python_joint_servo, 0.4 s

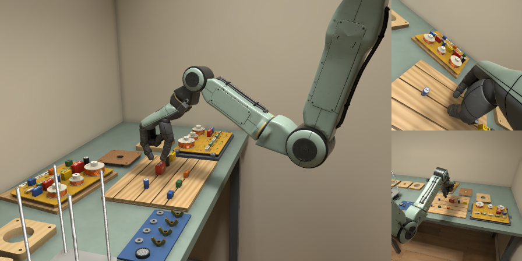R joints 7 7 112 8 -82 -12, 602 -19 89, 1 0 -100, 99 11 1, 8, tips 20 37 149, 21 76 151, 8 52 90, -13 48 79. Torso joints 669. Camera 57 906 503, 39 -87 -30, -91 -41 -1
arm.servo_j([0.127, 0.121, 1.958, 0.142, -1.440, -0.213])
arm.gripper.move(0.008)
arm.move_thumb(0.020, 0.037, 0.149)
arm.move_index(0.021, 0.076, 0.151)
arm.move_middle(0.008, 0.052, 0.090)
arm.move_ring(-0.013, 0.048, 0.079)
torso.move(0.669)

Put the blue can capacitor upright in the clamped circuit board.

arm.servo_j([-0.021, 0.115, 1.954, 0.068, -1.424, -0.093])
arm.move_thumb(0.019, 0.037, 0.149)
arm.move_index(0.021, 0.075, 0.151)
arm.move_ring(-0.013, 0.048, 0.080)
